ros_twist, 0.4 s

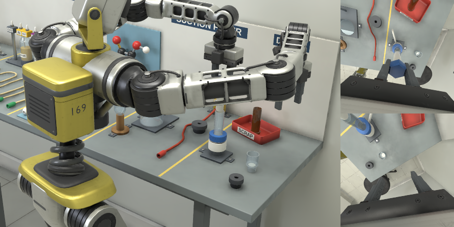R 514 -315 238, 0 0 -100, 99 -15 0, 72. L 441 -119 256, 0 0 -100, 15 -99 0, 36. Base. Camera -757 -1086 884, 64 63 -43, 71 -70 3

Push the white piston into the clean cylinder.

right_twist: {linear: {x: 0.000, y: 0.000, z: 0.000}, angular: {x: 0.00, y: 0.00, z: 0.00}}
right_gripper: {position: 0.072}
left_twist: {linear: {x: 0.001, y: -0.001, z: -0.118}, angular: {x: 0.00, y: 0.00, z: 0.00}}
left_gripper: {position: 0.000}
cmd_vel: {linear: {x: 0.000, y: 0.000}, angular: {z: 0.000}}
